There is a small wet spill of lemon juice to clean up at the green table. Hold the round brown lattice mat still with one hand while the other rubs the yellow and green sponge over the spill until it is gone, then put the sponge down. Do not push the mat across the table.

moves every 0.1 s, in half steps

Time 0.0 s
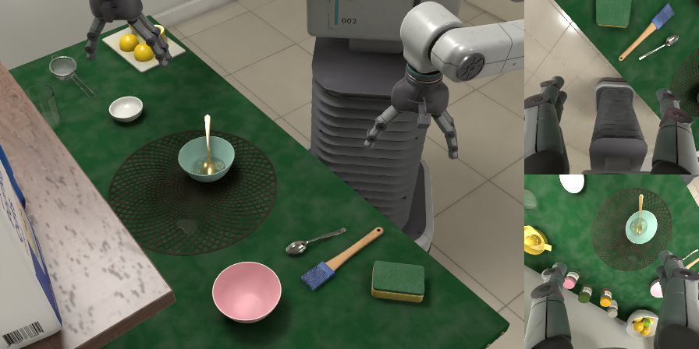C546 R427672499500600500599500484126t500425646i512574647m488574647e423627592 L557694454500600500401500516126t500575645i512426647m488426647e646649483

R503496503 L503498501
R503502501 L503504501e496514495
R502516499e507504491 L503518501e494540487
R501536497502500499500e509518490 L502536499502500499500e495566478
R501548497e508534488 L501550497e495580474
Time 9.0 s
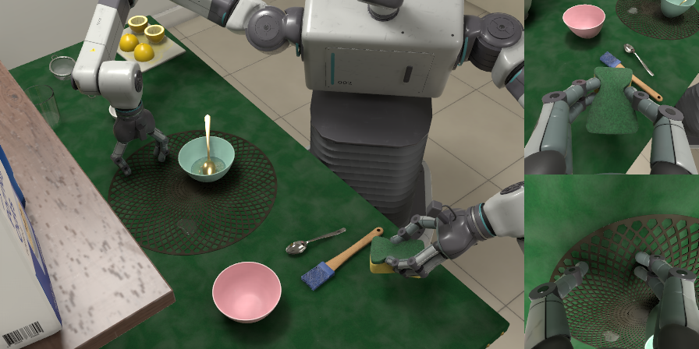C546 R419750506500600501581499558066t500458646i512541647m488541647e421675599 L550728420425564513518500598036t500527645i512476647m488473647e657725473

Rm500501500 Li500501500
Li500501499m500504499
Lt500496499
L501496502
hold
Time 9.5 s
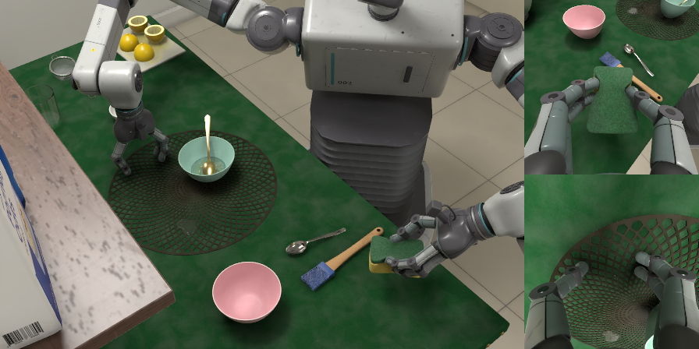C546 R419750506500600501581499558067t500458646i512541647m488541646e421675599 L549728420425564513518500598038t500529646i512475647m488472647e657725473

hold
hold
L488494507
L471488515500496500500
Rm500500501 L447482523500494500500
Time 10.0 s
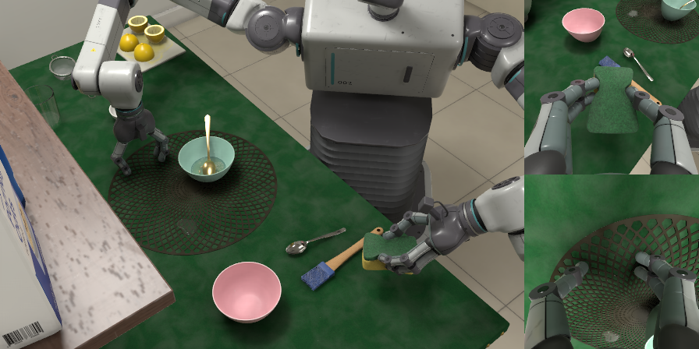C546 R419750506500600501581500558067t500458646i512541646m488541646e421675599 L546727421425564513517500599039t500529646i512475647m488472647e656724472

L428480529500492500500
L409484537500492500500
L405488542500492500500
L401494543500492500500
L400496541499492503500
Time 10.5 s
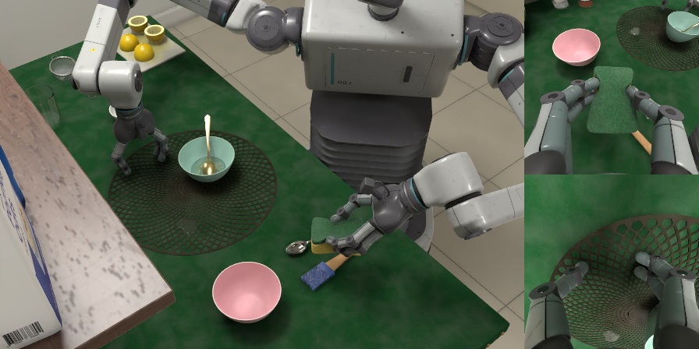C546 R419750506500600500581499558067t500458646i512541647m488541647e421675599 L521725431424565507510500600039t500529646i512475647m488472647e644722467

Ri500499500 L402496541499492503500e436486484
L402496541500492500500
L400496541500492500500
Rm500501500 L401498543500492500500
Rm500500499 L401498543498492501500
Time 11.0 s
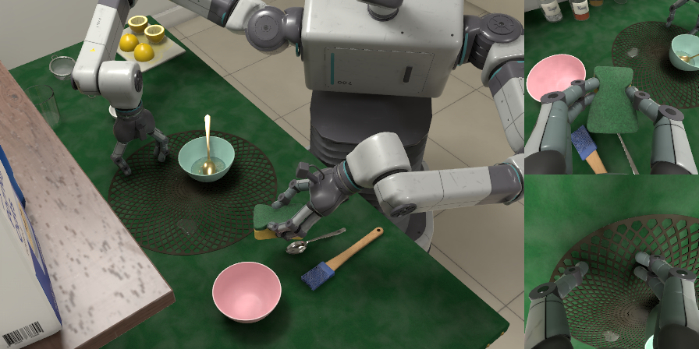C546 R419750506500600500581499558066t500458646i512541647m488541647e421675599 L496724440424565503503500600039t500529646i512475647m488472647e626718464

Rm500501500 L402496541498492501500
Rm500500501 L404496540500492500500
Rm500500501 L402496541501492502500
L401498543499492503500
L402498541498490501500
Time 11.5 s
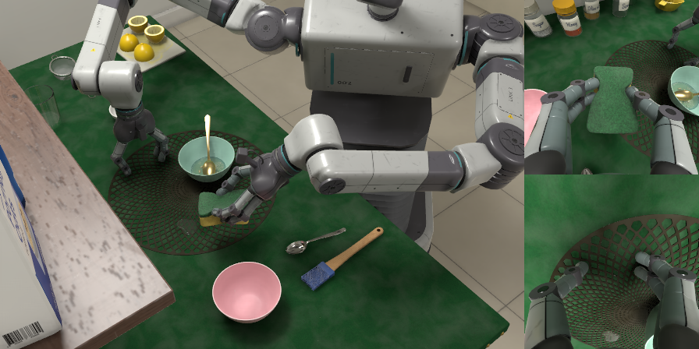C546 R419750506500600500581499558066t500458646i512541646m488541646e421675599 L470725449423564498497500600039t500529646i512475647m488472647e604712465

L404508540498492501500
L412522538500494500500
L434554529500496500500
L456576519
L484580507499498503500
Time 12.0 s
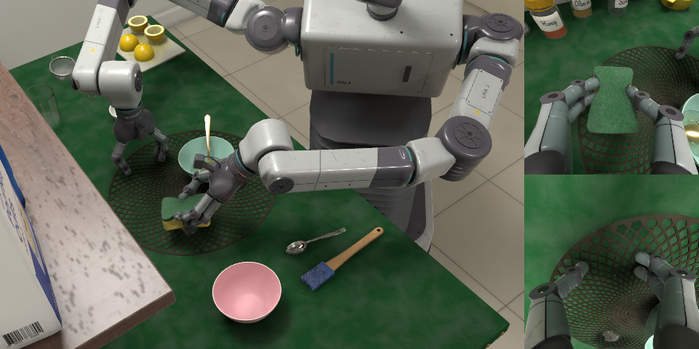C546 R419750506500600500581499558066t500458646i512541646m488541647e421675599 L449737457424565494492500600039t500529646i512475647m488472647e586713471

L497566503
Ri500500501 L503548501
L503532503
L503514503
hold
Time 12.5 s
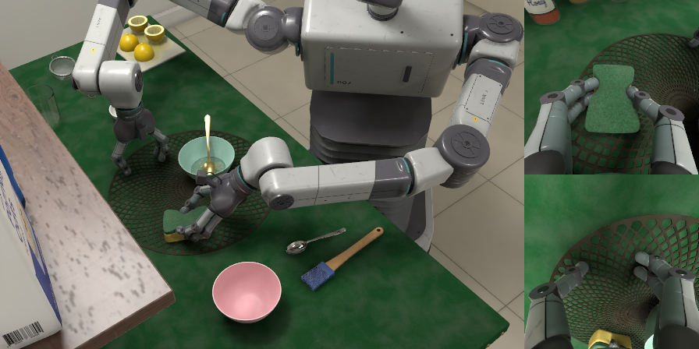C546 R419750506500600500581500558066t500458646i512541647m488541647e421675599 L448747457423564493491500600039t500529646i512474647m488471647e586719472

hold
L479502496
L460502493
L466500502
Rm500501500 L490500511
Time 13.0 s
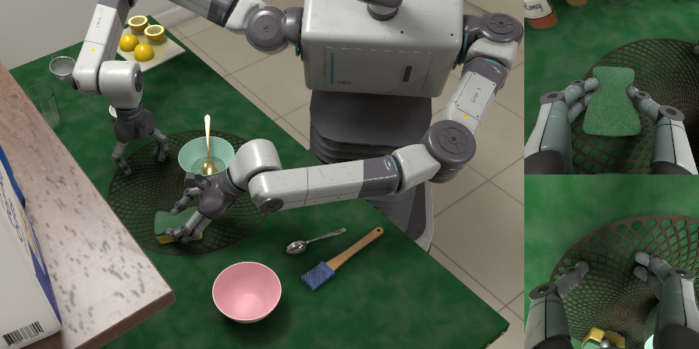C546 R419750506500600501581499558066t500458646i512541647m488541647e421675599 L443747457424564493491500600039t500529646i512474647m488472647e580718475

R503504501 L520500515
L543500514
Ri500500499 L559500509
L560500502
L541500493
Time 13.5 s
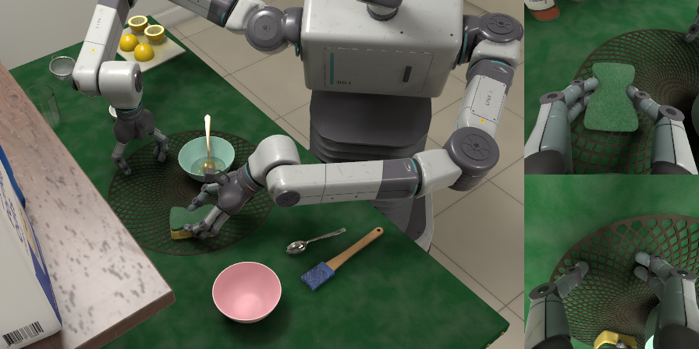C546 R419750506500600501581499558066t500457646i512541646m488541646e421676599 L453747459423564493491501600040t500529646i512474647m488471647e591719470

L516500487
Ri500500501 L485500485
R501502502 L461500486
Rt500501500 L447500493
L446500502
